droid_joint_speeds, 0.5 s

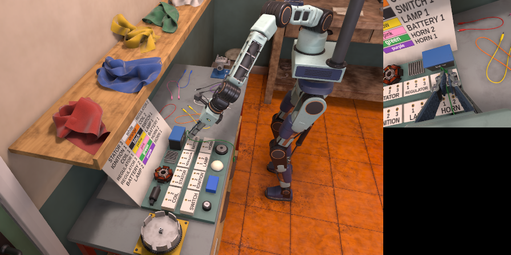R joints -55 66 7 66 -53 42 96, 499 539 881, 53 0 -85, 0 -100 -1, 8. Torso joints 435. Base. Camera 243 1424 1721, 21 -72 -66, -97 -25 -3

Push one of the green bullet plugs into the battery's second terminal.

[0.00, -0.05, 0.00, 0.04, 0.01, 0.01, -0.01, 0.97, 0.000, 0.000, 0.000, 0.000]
